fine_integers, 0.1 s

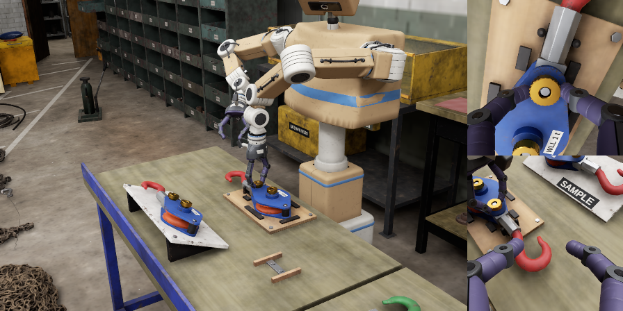R 340 -161 172, 55 61 -57, 74 -67 0, 46, tips 0 -31 146, 0 31 147. L 358 51 72, 0 0 -100, -94 -34 0, 28, tips 0 23 146, 0 -22 146. Base. Camera 1148 1406 807, -43 -82 -37, -88 47 -4
33969,-16130,17166,-22796,-10088,-11934,4575,0,-3137,14592,0,3098,14674,35799,5055,7181,25718,-18008,22,2826,0,2278,14581,0,-2208,14618,0,0,0

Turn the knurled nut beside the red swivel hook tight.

33969,-16130,17175,-22789,-10087,-11951,4554,0,-3143,14595,0,3129,14675,35842,5009,7264,25727,-17985,24,3198,0,2506,14584,0,-2513,14621,-5,-4,0
